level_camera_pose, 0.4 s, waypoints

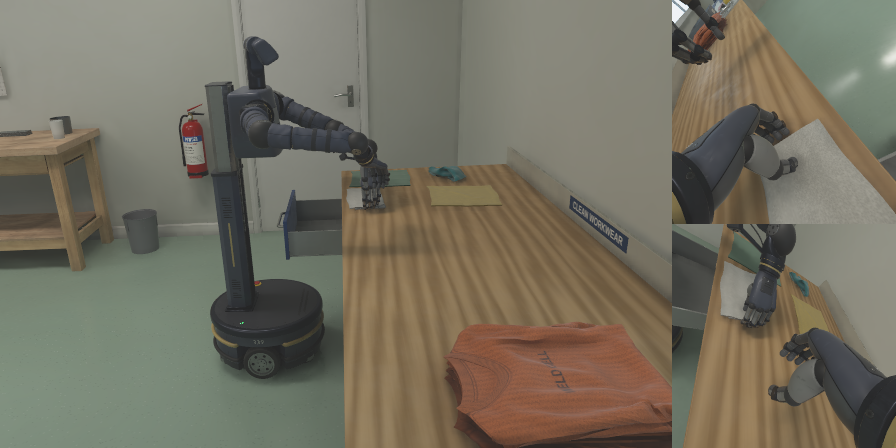R 102 547 1858, 5 100 8, 51 -9 86, 50, tips 15 14 125, 21 79 125, 4 79 125, -13 80 122, -28 82 109. L 90 670 2065, 0 100 7, 2 -7 100, 38, tips 15 -21 124, 21 -73 126, 4 -73 126, -13 -74 122, -27 -76 109. Base. Camera 1490, -2 34 94, 100 4 0
R525637714505600508551491586050t500500500i500500500m500500500r500500500l500500500 L522668766500600507502493600038t500500500i500500500m500500500r500500500l500500500 B500500500

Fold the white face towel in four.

R525637715505600508551491586050 L523669766500600507501493600034t501496499i500503499m500501499r500505500l500506500
